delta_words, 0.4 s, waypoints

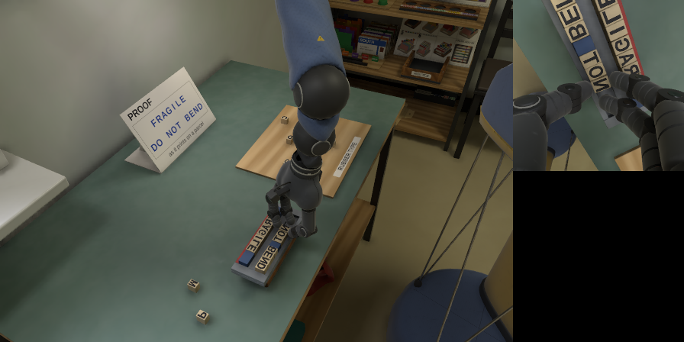R 42 713 620, -16 99 6, -55 -14 82, 12, tips 0 -18 176, 15 22 179, -15 11 175. Camera 797, -3 66 75, 100 4 0

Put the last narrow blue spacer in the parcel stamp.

R up 3 open 3t500498499i500502499m500502500
